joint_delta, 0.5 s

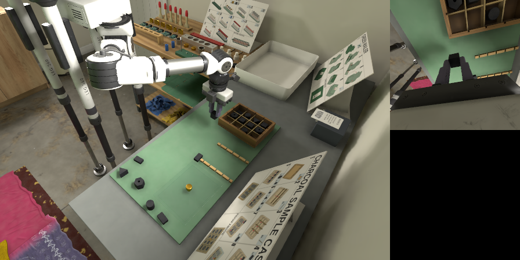R joints 51 105 -92 114 -77 82 -20, 685 52 919, -1 0 -100, 99 -15 -1, 25. Torso joints 611. Base. Camera 995 -563 1526, -38 58 -72, 82 56 2

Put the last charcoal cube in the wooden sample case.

R373474457405473483535498 B500500500
